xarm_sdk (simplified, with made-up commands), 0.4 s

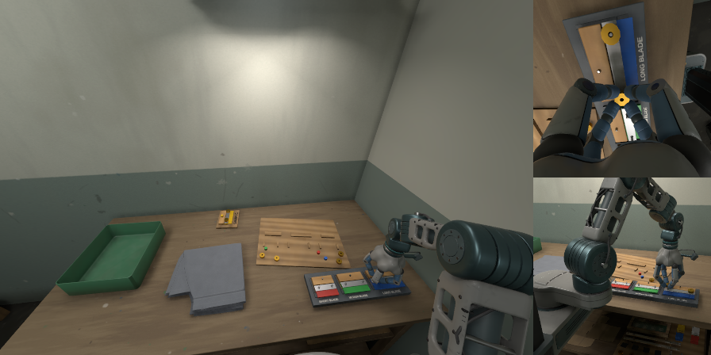R 372 -334 68, 0 0 -100, -57 82 0, 18, tips 0 -19 156, 18 0 156, 0 18 156, -19 0 156. Base. Camera 29 152 772, 85 -10 -52, -12 -99 0
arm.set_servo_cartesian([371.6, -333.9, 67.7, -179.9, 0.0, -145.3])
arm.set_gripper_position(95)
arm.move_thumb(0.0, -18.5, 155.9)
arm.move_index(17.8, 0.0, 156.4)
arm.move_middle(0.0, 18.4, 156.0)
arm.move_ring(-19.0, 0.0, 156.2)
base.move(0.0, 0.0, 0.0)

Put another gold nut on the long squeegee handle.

arm.set_servo_cartesian([371.4, -333.7, 59.4, -179.9, -0.1, -145.3])
arm.set_gripper_position(17)
arm.move_thumb(0.0, -9.7, 151.5)
arm.move_index(3.0, 0.0, 148.6)
arm.move_middle(0.0, 3.4, 148.4)
arm.move_ring(-4.1, 0.0, 149.0)
